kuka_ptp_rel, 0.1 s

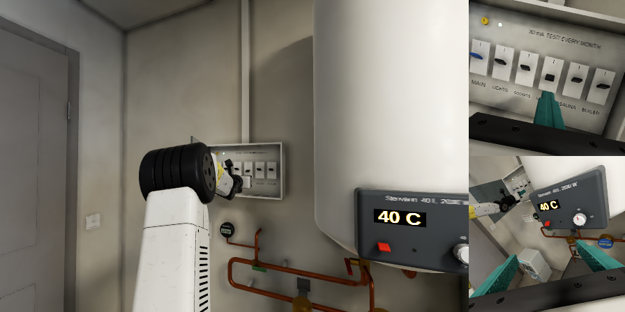R joints 18 -40 -30 126 46 83 98, 294 -232 1334, 69 64 -32, 62 -76 -19, 110. L joints 13 16 -1 89 150 20 20, 818 346 1395, 100 9 3, 9 -100 0, 0. Camera -55 35 1477, 92 39 2, 39 -92 0

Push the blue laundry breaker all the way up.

L: PTP_REL {A1 -0.03, A2 1.59, A3 0.21, A4 -2.22, A5 -0.34, A6 -0.67, A7 0.36}
L: GRIP(0.2)
